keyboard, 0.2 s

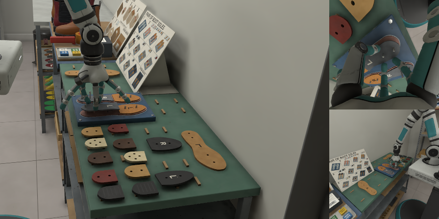R -202 583 1263, 4 100 2, -30 0 96, 44, tips 0 -29 147, 110 -36 130, 17 25 146, -18 25 147, -112 -37 129. Base. Camera 641, 3 42 91, 100 -8 0

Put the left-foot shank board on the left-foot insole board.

> a1 f5 s1 x15
